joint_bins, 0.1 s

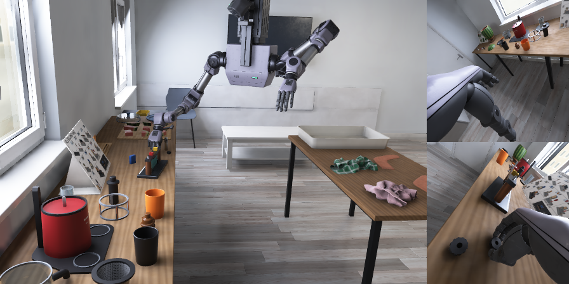R joints -10 33 93 42 -46 -16, 422 -438 17, 1 0 -100, 97 24 1, 26, tips 15 26 124, 22 67 125, 5 66 125, -11 40 66, -27 38 60. L joints -25 133 126 52 -26 87, 517 347 406, 0 0 -100, -100 0 0, 96, tips 15 12 123, 26 -105 124, 5 -106 125, -16 -106 122, -40 -102 103. Torso joints 774. Base. Camera 2310 773 743, -88 -39 -28, -41 91 3

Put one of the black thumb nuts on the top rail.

128 128 128 128 128 128 51 128 129 128 128 127 128 128 127 128 128 128 128 128 128 128 128 128 128 128 128 128 255 128 128 128 128 128 128 128 128 128 128 128 128 128 128 128 128 128 128 128
